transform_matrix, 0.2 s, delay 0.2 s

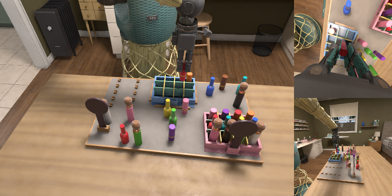R 677 50 183, 2 0 -100, 96 -27 2, 20. Camera 1295 -151 679, -69 6 -72, 13 99 -5
matrix: 0.273 0.962 0.016 0.677 0.962 -0.273 0.000 0.050 0.005 0.015 -1.000 0.183; gripper: 0.020

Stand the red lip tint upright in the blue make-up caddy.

matrix: 0.264 0.964 0.004 0.624 0.964 -0.264 0.002 0.054 0.003 0.003 -1.000 0.152; gripper: 0.016
